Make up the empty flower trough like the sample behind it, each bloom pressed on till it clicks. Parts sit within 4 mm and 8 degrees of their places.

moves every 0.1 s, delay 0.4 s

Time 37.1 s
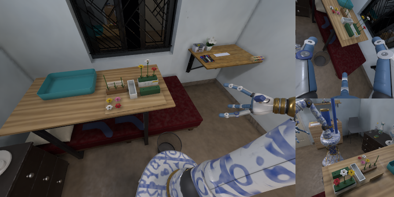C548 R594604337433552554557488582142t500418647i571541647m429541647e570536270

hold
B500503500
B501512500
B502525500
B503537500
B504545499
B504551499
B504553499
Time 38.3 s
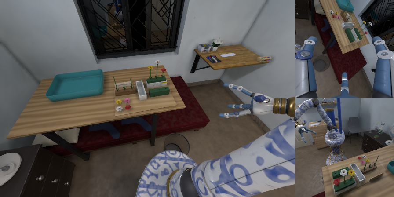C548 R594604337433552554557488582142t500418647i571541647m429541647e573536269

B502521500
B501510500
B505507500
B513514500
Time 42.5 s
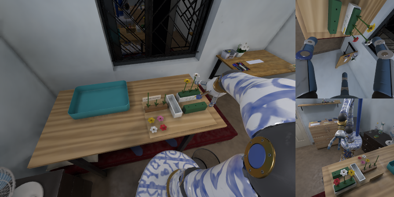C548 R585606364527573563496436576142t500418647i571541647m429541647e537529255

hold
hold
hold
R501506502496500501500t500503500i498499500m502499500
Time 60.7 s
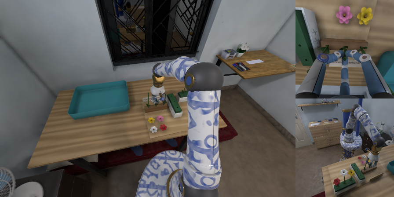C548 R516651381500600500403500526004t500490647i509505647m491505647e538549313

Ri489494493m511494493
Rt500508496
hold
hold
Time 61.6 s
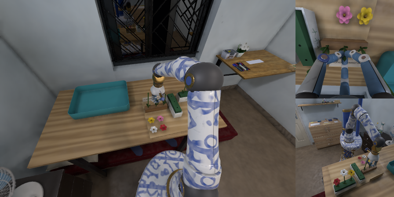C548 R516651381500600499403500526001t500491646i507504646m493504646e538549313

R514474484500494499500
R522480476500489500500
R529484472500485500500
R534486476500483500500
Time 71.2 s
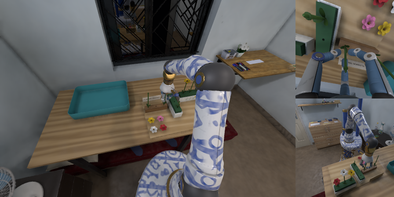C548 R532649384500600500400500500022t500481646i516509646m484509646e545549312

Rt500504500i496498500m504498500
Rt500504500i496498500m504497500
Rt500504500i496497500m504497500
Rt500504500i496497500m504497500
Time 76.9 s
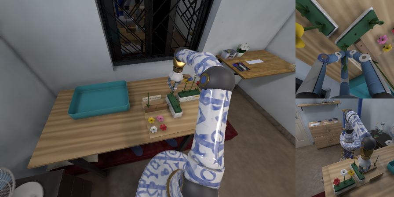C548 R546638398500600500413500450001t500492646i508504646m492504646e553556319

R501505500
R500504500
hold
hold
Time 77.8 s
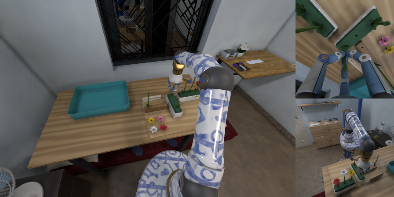C548 R547642398500600500414500450001t500492646i508504646m493504646e554557320

Rt500499500i501501500m499501500
Rt500498500i502501500m499501500
Rt500498500i502501500m498501500
Rt500494500i505503500m495503500
Rt500491500i507504500m492505500
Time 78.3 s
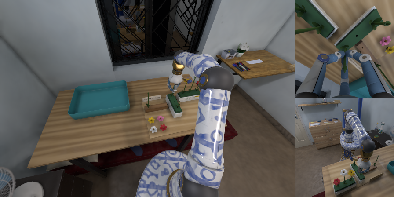C548 R547642398500600500413500450003t500491646i509505647m492504647e554557320

hold
hold
R500498500t500498500i502502500
R500488500m499501500
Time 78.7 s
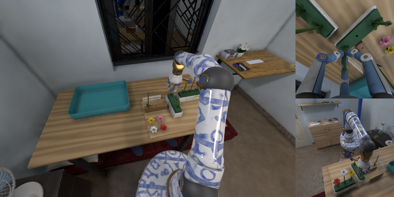C548 R547643398500600500413500450009t500488646i511506647m489506646e554557320

R500476499i501501500
R500462499
R498453499m499500500
R489455495500502500500
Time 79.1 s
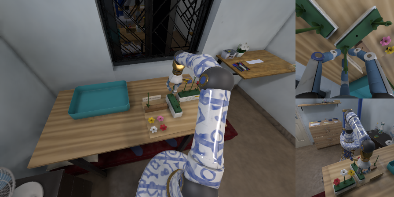C548 R547643398500600500413500450023t500480646i517510647m483510647e554557320

R478465489500505500500t500498500i501500500m499501500
R469478485499511500500
R464489483499516500500
R458496480500518500500
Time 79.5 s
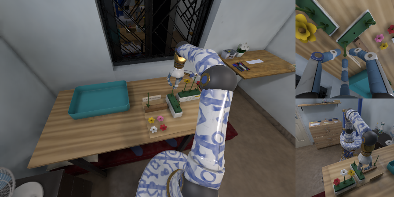C548 R546628398500600500413500450025t500480646i518511647m482510647e552554317

R453498477500519500500
R453500477500518500500
R454501479500518500500
R461502481499518501500
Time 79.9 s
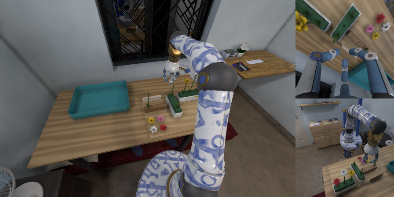C548 R535618393501600500407500464027t500478646i519511647m481511647e547549312

R468503484499516501500
R475507488500510500500
R481510491500504500500
R489507495
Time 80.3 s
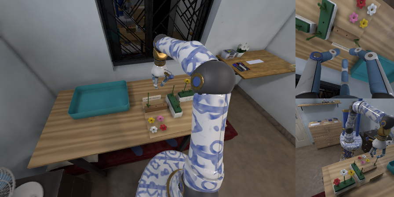C548 R515617383501600501401501490028t500478646i519511647m481511647e539544306

hold
hold
R501500500
hold
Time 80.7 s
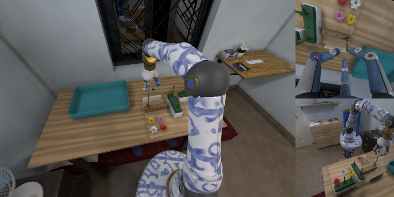C548 R503620378501600500400501506028t500478646i519511647m481511647e534543304

hold
hold
R500506500
R500515500500499501500t500502500i498499500m502498500
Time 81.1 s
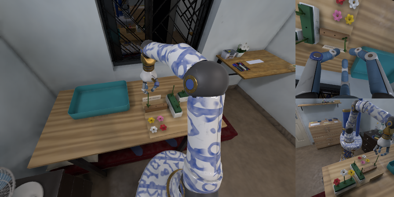C548 R502621378501600500400501506028t500478646i519511647m481511647e534543304

R500527500t500501500i497499499m502498499
R500536500t500504498i493496497m507496497
R500539500t500500501i499500500m500500501
R500536501t500502499i497498499m503499499
R500528500t500499501i502501501m498501501
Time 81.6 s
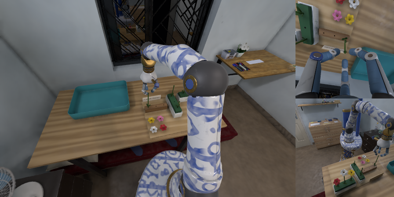C548 R502624378500600500400500505027t500478646i518511647m482511647e534543305

R500518500t500501500i500499500m501499500
R501508500t500503499i496498498m505497498
Rt500499500i501500500m500500501
Rt500500501i503502501m497501501
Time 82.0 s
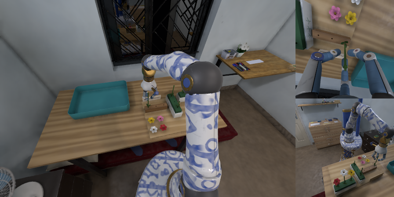C548 R502639378500600500400500505020t500480646i515509645m485509646e534546309

Rt500500501i501501502m499500501
Rt500504501i498499502m503498501
Rt500505500
Rt500505500i495497500m504498500
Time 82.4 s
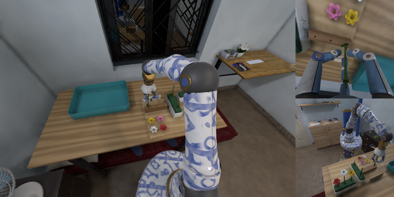C548 R502644378500600500400500505016t500482645i513507645m487507645e534547311

Rt500505500i495497500m505497500
Rt500505500i495497500m505497500
Rt500505500i495497500m505497500
Rt500505500i496498499m502500499
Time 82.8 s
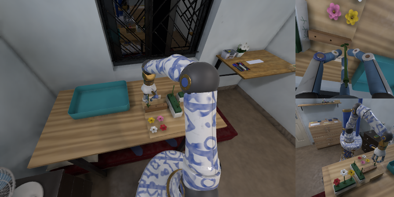C548 R502644378500600500400500505015t500484647i514508647m487507647e534547310

Ri499500499m501500499
Rt500503498i493497496m507497496
Rt500505496i489494493m512493493
Rt500507495i486492492m514492492
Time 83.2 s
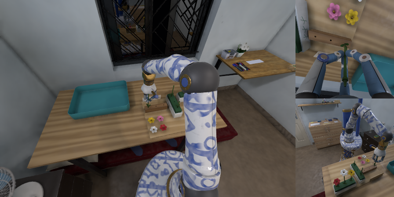C548 R502644378500600500400500505004t500490647i509505648m491504648e534547310

hold
R500499500t500508496m513494493
R500492500
R500484499m513495493
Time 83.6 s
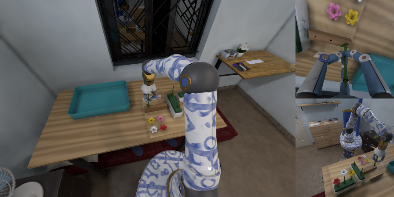C548 R502644378500600500400500505002t500492647i509505647m492504647e534547310

R500475499
R502469500
R514468503500497500500
R528473504500493500500
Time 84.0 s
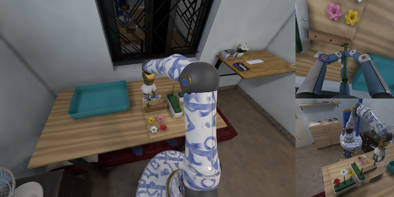C548 R502643378500600500400500505001t500492646i508504647m493503647e534547310

R537481506500488500500
R542486507500485500500
R546487508500483500500
R549487508500483499500
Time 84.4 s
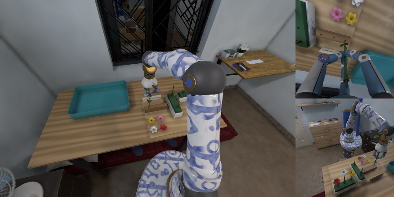C548 R505631378500600500400500503001t500492646i508504647m493503647e535544306

R550488508500483499500
R547490508500484499500
R545493507500485500500
R539497506500487500500
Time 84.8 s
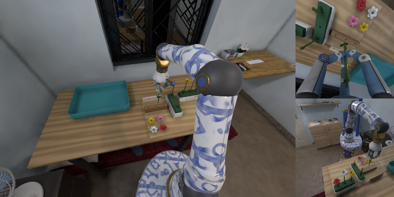C548 R522624381499600500401499483001t500492646i508504647m493503647e542542304

R525506504500492499500
R511512502
R503509501
hold
